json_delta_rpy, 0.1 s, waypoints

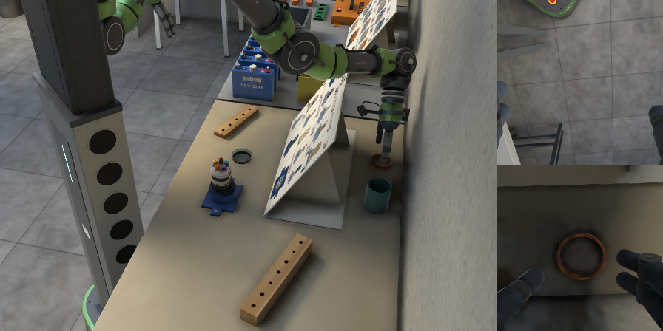R 569 -342 900, 1 1 -100, 70 71 1, 68, tips 0 -43 145, 12 42 147, -12 42 147. L 272 420 1042, 0 0 -100, -51 86 0, 126, tips 0 75 145, 12 -74 147, -12 -74 147. Base. Camera -399 -1091 1802, 44 63 -64, 82 -57 0

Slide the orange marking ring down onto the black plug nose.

{"right": {"position": {"x": 0.4, "y": 0.5, "z": -25.2}, "rotation": {"roll": -0.5, "pitch": -0.1, "yaw": -0.6}, "thumb": {"thumb_x": 0.0, "thumb_y": -0.3, "thumb_z": 0.0}, "index": {"index_x": 0.0, "index_y": 0.3, "index_z": 0.0}, "middle": {"middle_x": 0.0, "middle_y": 0.3, "middle_z": 0.0}}, "left": {"position": {"x": 0.2, "y": 0.4, "z": -0.2}, "rotation": {"roll": 0.1, "pitch": 0.1, "yaw": 0.0}}}
